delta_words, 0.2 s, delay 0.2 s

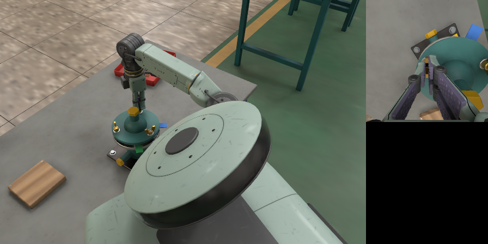R -165 818 901, 0 100 0, 42 0 -91, 4. Base. Camera 1004, 0 71 70, 100 0 0

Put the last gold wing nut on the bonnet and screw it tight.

R right 1 away 1 cw 1 open 14 B500500500
